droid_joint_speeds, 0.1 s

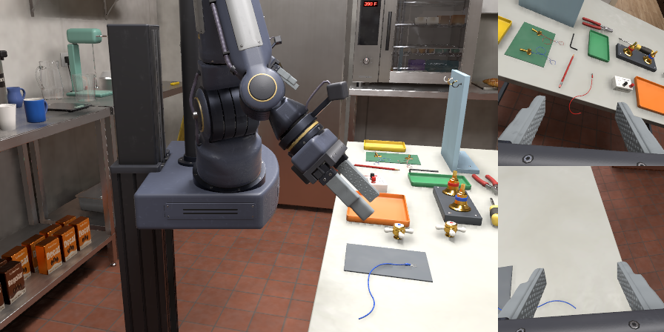R joints 71 -9 2 143 105 29 29, 276 -459 214, 69 -30 -66, -35 -93 5, 77. L joints 83 3 -1 110 52 78 67, 262 489 279, 76 -33 -56, -18 -94 30, 76. Torso joints 574. Base. Camera 99 -1072 453, 0 96 -29, 100 0 0

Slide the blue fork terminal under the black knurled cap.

[-0.17, 0.50, 0.44, -0.25, 1.79, -0.63, -1.58, 0.60, -0.20, 0.35, 0.15, -0.22, -0.18, 0.01, -0.16, 0.31, 0.001, 0.000, 0.000, 0.00]
